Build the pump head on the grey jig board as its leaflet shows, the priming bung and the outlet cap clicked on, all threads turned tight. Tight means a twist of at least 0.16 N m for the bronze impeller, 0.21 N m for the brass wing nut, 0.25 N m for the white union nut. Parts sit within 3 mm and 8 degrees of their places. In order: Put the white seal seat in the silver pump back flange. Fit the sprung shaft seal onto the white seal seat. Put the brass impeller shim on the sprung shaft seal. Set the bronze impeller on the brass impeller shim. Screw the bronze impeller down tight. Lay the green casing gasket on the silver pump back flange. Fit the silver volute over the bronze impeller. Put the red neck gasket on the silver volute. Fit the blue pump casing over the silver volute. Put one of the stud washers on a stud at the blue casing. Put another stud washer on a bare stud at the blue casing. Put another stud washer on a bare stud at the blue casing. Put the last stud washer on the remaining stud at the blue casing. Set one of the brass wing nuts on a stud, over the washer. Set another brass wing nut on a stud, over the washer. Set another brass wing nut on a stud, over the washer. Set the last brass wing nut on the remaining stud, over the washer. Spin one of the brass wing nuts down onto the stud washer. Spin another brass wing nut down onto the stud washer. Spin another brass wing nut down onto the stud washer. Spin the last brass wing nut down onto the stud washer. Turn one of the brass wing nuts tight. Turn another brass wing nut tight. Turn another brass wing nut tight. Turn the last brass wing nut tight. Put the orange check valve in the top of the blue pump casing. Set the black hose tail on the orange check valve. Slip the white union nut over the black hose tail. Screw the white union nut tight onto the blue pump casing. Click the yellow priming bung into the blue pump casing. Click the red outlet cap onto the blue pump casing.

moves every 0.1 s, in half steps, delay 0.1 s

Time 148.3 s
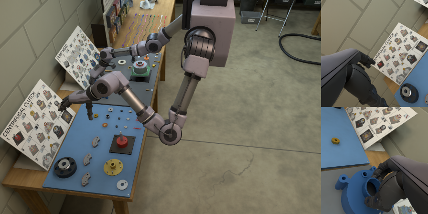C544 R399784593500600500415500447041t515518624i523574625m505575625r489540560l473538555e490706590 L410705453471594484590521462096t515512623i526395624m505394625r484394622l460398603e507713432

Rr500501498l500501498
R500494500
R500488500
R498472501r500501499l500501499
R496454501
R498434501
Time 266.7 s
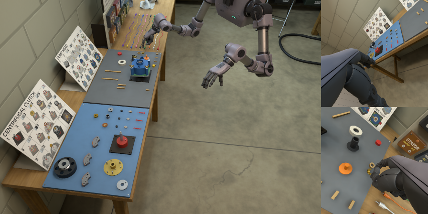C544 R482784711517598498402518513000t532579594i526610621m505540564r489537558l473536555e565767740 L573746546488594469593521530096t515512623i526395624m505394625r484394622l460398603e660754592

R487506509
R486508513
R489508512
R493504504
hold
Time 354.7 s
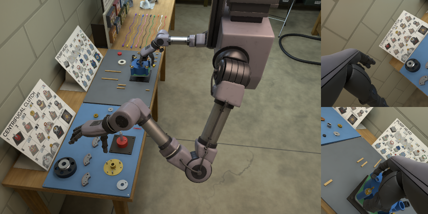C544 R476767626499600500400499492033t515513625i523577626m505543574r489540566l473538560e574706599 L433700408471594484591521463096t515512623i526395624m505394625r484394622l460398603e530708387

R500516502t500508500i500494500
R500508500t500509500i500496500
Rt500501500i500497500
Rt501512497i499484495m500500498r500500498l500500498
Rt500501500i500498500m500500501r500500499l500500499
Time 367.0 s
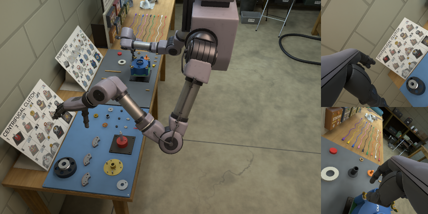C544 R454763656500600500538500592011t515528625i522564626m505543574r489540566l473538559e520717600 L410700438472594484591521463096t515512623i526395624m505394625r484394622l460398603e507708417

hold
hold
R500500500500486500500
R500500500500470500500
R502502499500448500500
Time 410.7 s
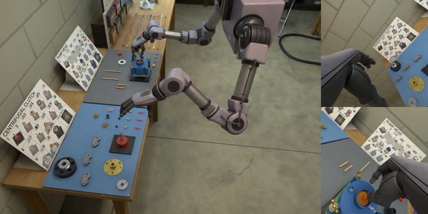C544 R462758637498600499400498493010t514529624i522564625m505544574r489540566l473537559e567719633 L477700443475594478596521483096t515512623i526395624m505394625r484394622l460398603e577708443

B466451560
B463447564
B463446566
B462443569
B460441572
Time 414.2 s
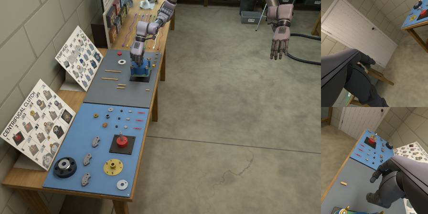C544 R465757616500600498464498407015t515525624i522568625m505544574r489540566l473537559e509719712 L651700554511594469552521582096t515512623i526395624m505394625r484394622l460398603e689708646

R477514597502548500500
R476518603502552499500
R475520605500554498500
R474520609500554500500
R475520607502554500500
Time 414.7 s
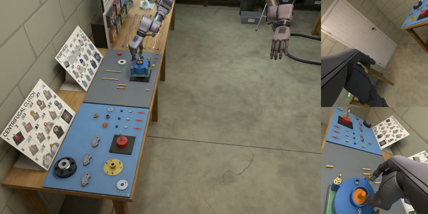C544 R459761641500600498427499431020t515522624i523571625m505544574r489540566l473537559e507716735 L651700554511594469552521582096t515512623i526395624m505394625r484394622l460398603e689708646

R473520605502554499500
R473520605502554499500
R473520607500554500500
R476522601500552500500
R479528590502546499500
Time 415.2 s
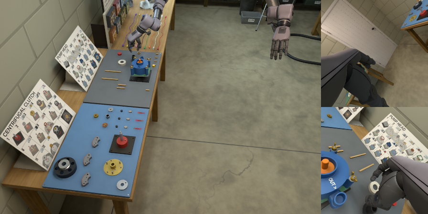C544 R452766670500600499403499475020t515522624i523571625m505544574r489540566l473537559e502705755 L651700554511594469552521582096t515512623i526395624m505394625r484394622l460398603e689708646

R484538562502532499500
R491544537500520500500
R496538517500510500500
R499528506
R500514500
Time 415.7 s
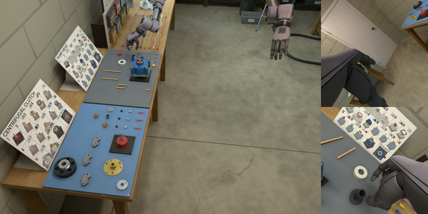C544 R448775686500600500400500502020t515522624i523571625m505544574r489540566l473537559e503703759 L651700554511594469552521583096t515512623i526395624m505394625r484394622l460398603e689708646

hold
hold
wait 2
R500500498
hold
hold
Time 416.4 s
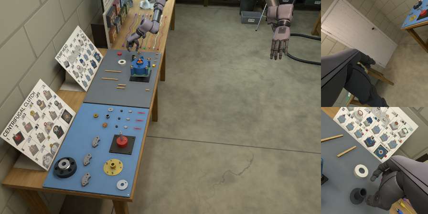C544 R448777686500600500400500502020t515522624i523571625m505544574r489540566l473537559e505705758 L651700554511594469552521583096t515512623i526395624m505394625r484394622l460398603e689708646

hold
R500516500
R500534500
R500550500
R500556500
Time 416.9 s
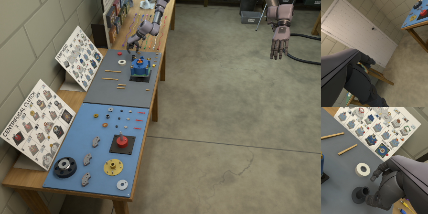C544 R448784686500600500400500502020t515522624i523571625m505544574r489540566l473537559e509709755 L651700554511594469552521583096t515512623i526395624m505394625r484394622l460398603e689708646

R502544500
R502524500
R500508502
hold
R500502500
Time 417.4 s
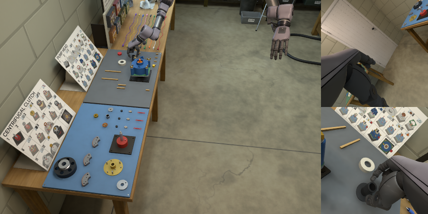C544 R448790686500600500400500502020t515522624i523571625m505544574r489540566l473537559e512712752 L651700554511594469552521583096t515512623i526395624m505394625r484394622l460398603e689708646

hold
Rt500503500
Rt500506500i500496500
hold
Rt500505500i500496500
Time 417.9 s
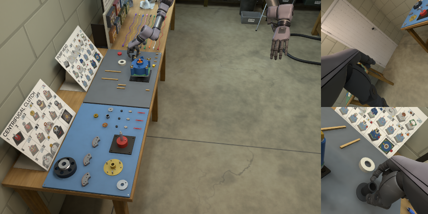C544 R448790686500600500400500502015t515526624i522569625m505544574r489540566l473537559e512712752 L651700554511594469552521583096t515512623i526395624m505394625r484394622l460398603e689708646

Rt500504500i500496500
Rt500504500i500496500
Rt500500499i500501500
Rt501506498i500495498m500500499r500500499l500500499
Rt501513496i499488496m500500497r500500497l500500497
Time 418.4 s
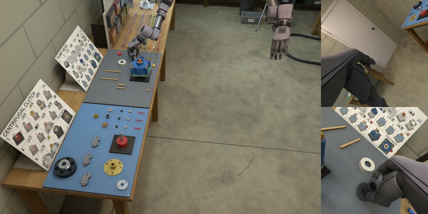C544 R449790686500600500400500502010t515529624i522566625m505544574r489540565l473537559e512712752 L651700554511594469552521583096t515512623i526395624m505394625r484394622l460398603e689708646

Rt502516495i499484495
Rm500500497r500500497l500500497
Rm500500497r500500497l500500498
Rt503514496m500500497l500500498
Rm500500497r500500497l500500498
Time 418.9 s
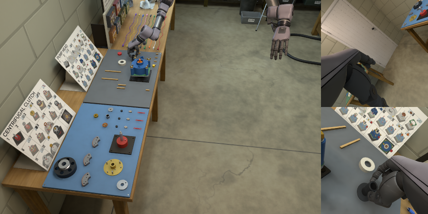C544 R448790686500600500400500502008t514531623i522565625m505544569r489540561l473537555e512712752 L651700554511594469552521583096t515512623i526395624m505394625r484394622l460398603e689708646

Rm500500497l500501498
R500498500m500500497r500501497l500501498
R500494500
R500488500t504514496m500500497l500501498
R500468500m500501498r500501499
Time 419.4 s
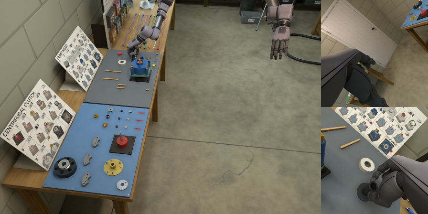C544 R449789685500600500400500502008t514531623i522565625m505544565r488541557l473538552e512712752 L651700554511594469552521583096t515512623i526395624m505394625r484394622l460398603e689708646

R498444500
R498418501
R501400496m500501499r500501499l500501500
R507404479
R513416456500498498500
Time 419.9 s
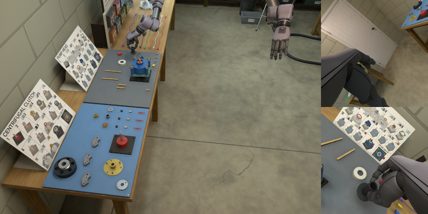C544 R449770685500600500400500502009t514531624i522565625m505545563r488542556l472540551e502702759 L651700554511594469552521583096t515512623i526395624m505394625r484394622l460398603e689708646

R524438430500496498500
R530452407
R535464395500496500500
R536466394
R535468397502496500500
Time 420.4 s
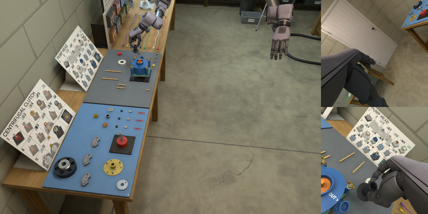C544 R456755662500600499400500499009t514531624i522565625m505545562r488543556l472540551e506712744 L651700554511594469552521583096t515512623i526395624m505394625r484394622l460398603e689708646

R534472401
R528486416500498500500
R520502437500498500500
R510514470
R503516488
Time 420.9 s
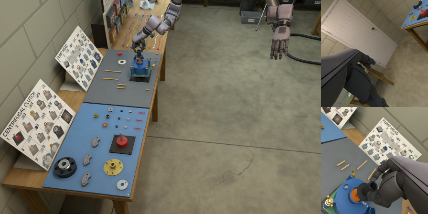C544 R463751640501600501400501496009t514531624i522565625m505545562r488543556l472540551e521724714 L651700554511594469552521583096t515512623i526395624m505394625r484394622l460398603e689708646

R500512498
hold
hold
hold
R500500500
R502504500497498503500
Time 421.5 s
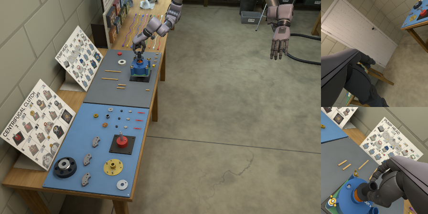C544 R464753640500600500400500496009t514531624i522565625m505545562r488543556l472540551e523724712 L651700554511594469552521583096t515512623i526395624m505394625r484394622l460398603e689708646

R502506500497498505500
R502508500
R500510500500500502500
R500512500
R500512500
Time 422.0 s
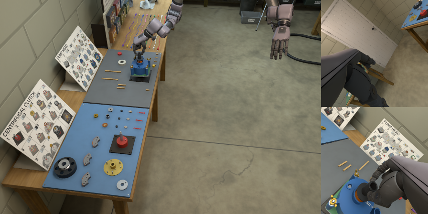C544 R464755640497600499400497496009t514531624i522565625m505545562r488543556l472540551e525724714 L651700554511594469552521583096t515512623i526395624m505394625r484394622l460398603e689708646

R500508500
R500508500
R500510500
R500510500
R500510500
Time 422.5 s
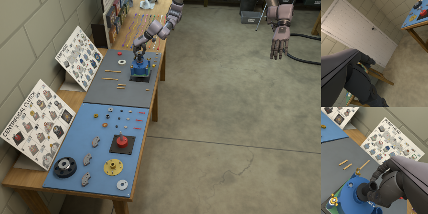C544 R464758640497600499400497496009t514531624i522565625m505545562r488543556l472540551e526725714 L651700554511594469552521583096t515512623i526395624m505394625r484394622l460398603e689708646

R500510500
R500508500
R500508500
hold
R500500500
